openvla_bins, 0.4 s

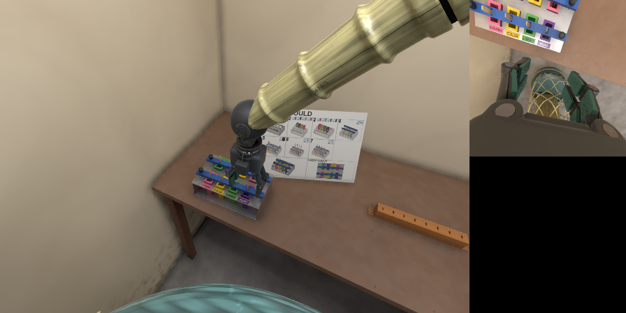R 36 76 660, 1 68 74, 90 31 -30, 70. Base. Camera 779, 0 -71 -71

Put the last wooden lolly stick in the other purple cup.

126 137 114 128 128 128 159 128 128 128
